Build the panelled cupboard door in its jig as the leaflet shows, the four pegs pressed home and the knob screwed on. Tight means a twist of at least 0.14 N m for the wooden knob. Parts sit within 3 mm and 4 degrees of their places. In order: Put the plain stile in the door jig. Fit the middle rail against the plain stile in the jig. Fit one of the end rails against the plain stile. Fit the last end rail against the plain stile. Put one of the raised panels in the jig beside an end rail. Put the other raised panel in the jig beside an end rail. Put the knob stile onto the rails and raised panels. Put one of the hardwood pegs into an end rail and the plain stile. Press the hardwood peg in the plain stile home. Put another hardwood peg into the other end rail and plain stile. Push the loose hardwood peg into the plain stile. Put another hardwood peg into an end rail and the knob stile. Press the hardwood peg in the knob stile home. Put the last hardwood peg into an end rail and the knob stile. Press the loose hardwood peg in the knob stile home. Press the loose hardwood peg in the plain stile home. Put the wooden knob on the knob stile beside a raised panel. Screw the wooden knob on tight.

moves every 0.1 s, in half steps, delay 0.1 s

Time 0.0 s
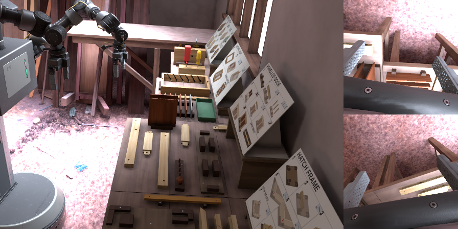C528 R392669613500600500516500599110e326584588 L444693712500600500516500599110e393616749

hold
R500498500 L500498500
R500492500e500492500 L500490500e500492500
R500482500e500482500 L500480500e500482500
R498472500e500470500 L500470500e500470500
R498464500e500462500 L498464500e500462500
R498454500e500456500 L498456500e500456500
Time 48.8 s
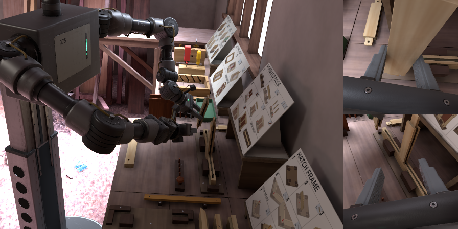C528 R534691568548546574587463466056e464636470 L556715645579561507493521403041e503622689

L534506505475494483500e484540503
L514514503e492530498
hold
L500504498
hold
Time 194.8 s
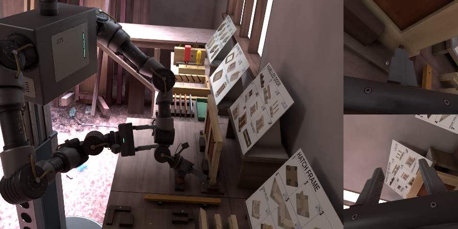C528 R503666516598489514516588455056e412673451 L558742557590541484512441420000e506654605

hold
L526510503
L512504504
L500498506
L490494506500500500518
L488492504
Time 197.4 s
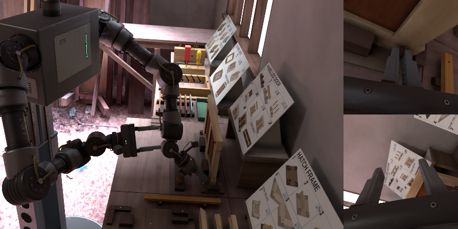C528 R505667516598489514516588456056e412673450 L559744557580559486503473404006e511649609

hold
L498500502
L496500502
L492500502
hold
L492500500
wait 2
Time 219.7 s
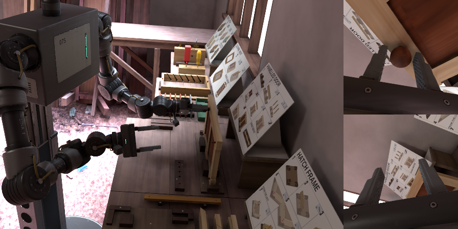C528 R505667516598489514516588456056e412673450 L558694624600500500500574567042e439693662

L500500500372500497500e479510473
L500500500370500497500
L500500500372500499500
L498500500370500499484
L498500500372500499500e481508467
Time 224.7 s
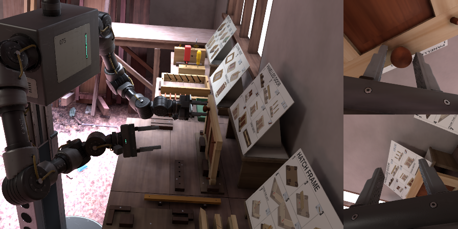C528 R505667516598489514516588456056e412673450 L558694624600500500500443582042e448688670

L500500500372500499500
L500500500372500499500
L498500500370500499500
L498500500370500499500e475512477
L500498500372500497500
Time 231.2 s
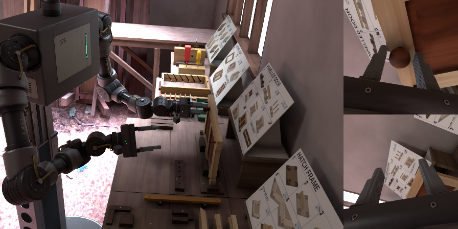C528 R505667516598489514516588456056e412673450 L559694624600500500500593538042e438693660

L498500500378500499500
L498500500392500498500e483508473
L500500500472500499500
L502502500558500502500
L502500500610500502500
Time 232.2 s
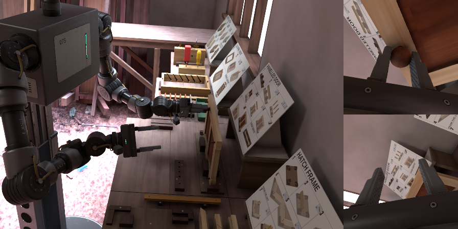C528 R505667516598489514516588456056e412673450 L558694624600500500500579561030e439693661

L502500500624502501500
L500500500622502501500
L500502498624502501500
L500502498624500501500
L500500498624502503500e529484525
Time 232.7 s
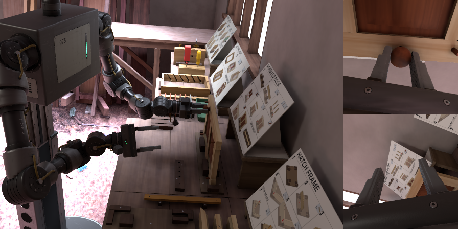C528 R505667516598489514516588456056e412673450 L559694624600499501499475597030e445690667

L500502498622502503500
L502502500624502503500
L500502500624500503500
L500502498622500503500
L500502498624500503500e527484517
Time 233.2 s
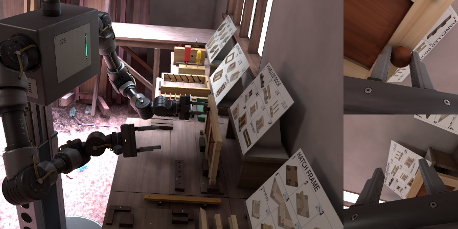C528 R505667516598489514516588456056e412673450 L558694624600499500499403526030e451686672

L500502500624500503500
L500502500624500503500
L500502500626500503500
L502502498624500503500
L502500500624500501500
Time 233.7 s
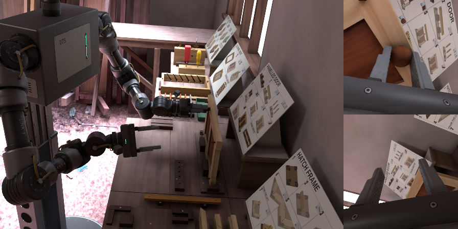C528 R505667516598489514516588456056e412673450 L558694624600500500500430429031e457683675

L502500500618500501500e524486509
L500500500580500501500
hold
L498500500508500500500
hold
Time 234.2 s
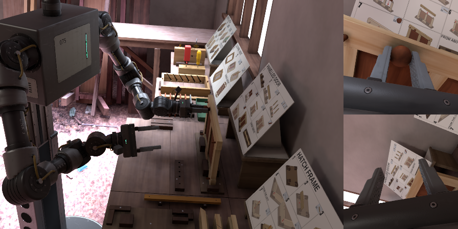C528 R505667516598489514516588456056e412673450 L559694624600500500500488401030e461681676

hold
hold
L500498500502500500518
hold
hold
hold
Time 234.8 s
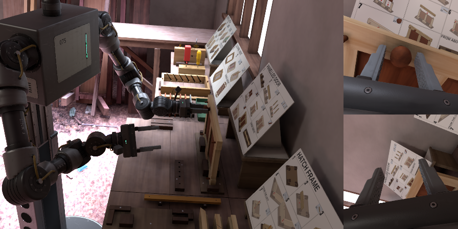C528 R505667516598489514516588456056e412673450 L558694624600500500500488401048e461681676

L496500500
L486500501
L470500499
L452500498
L434500499500500500522
L422500499e434516505
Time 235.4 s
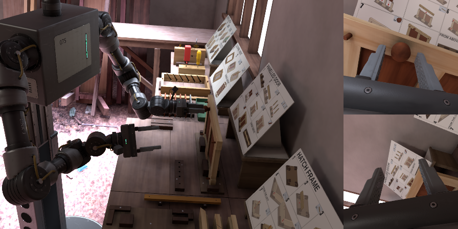C528 R505667516598489514516588456056e412673450 L553694624600500500500489401048e458681677

L418500499e418520501
L418500499e412518498
L428500499e428510501
L448500500e446506500
L470500499e464504497
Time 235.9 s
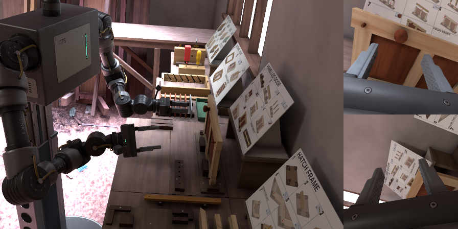C528 R505667516598489514516588456056e412673450 L534694624600500500500489401070e440685678

L488500500e480504499
hold
hold
hold
hold
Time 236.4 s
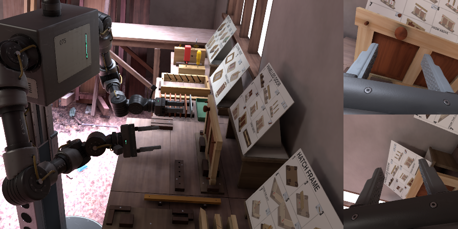C528 R505667516598489514516588456056e412673450 L530694624600500500500489401070e435686678

hold
hold
hold
hold
hold
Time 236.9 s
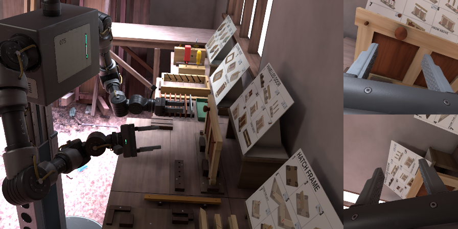C528 R505667516598489514516588456056e412673450 L530694624600500500500489401070e435686678

hold
hold
hold
hold
hold
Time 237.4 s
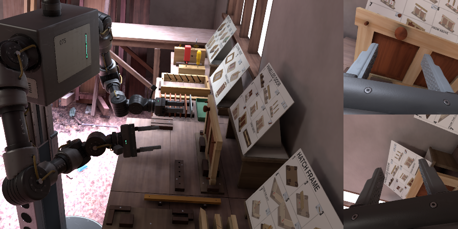C528 R505667516598489514516588456056e412673450 L530694624600500500500489401070e435686678

done
